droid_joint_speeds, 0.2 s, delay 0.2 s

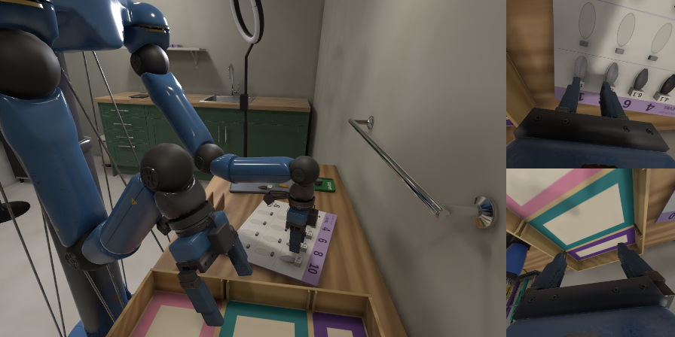R joints 15 5 137 0 -114 0, 462 -316 189, 44 -12 -89, 25 97 0, 94. L joints -25 35 69 0 -104 9, 584 -17 62, 1 0 -100, 27 96 0, 38. Torso joints 638. Base. Camera 539 -616 540, -13 91 -39, 99 15 2

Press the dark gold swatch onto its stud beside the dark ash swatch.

[0.01, 0.00, 0.00, 0.01, 0.00, 0.00, 0.00, 0.48, -0.41, 0.69, -0.01, -0.32, -0.40, 0.60, 0.000, 0.000, 0.000, 0.00]
